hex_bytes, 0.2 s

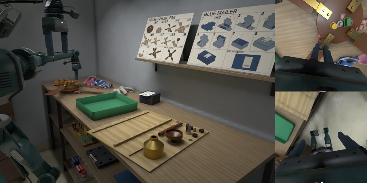R -305 53 772, 0 100 0, -8 0 -100, 110. L -521 339 1662, 1 100 -1, -16 1 99, 16. Base. Camera 477, 0 26 96, 100 -1 0

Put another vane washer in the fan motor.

8008008008008008000008C48FC8657F680186CFFF800800800
